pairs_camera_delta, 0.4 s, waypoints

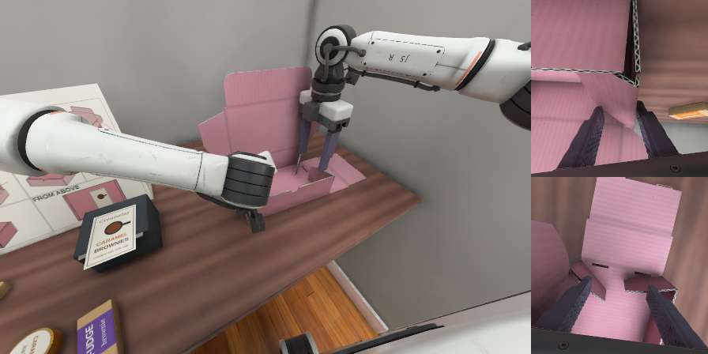R 135 -56 509, 1 74 68, 44 60 -66, 82. L -76 -15 482, -21 -8 98, -89 42 -16, 46. Base. Head -13 43. Camera 387, 0 -73 -68

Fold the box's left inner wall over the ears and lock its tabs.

R: position x=+1 y=+9 z=+8 rotation rx=-1.5 ry=+0.5 rz=-0.4 grip=+1 | L: position x=+0 y=-3 z=-4 rotation rx=+1.3 ry=+6.4 rz=-5.8 grip=-1 | base forward=+0 left=+0 turn_left=+0.0
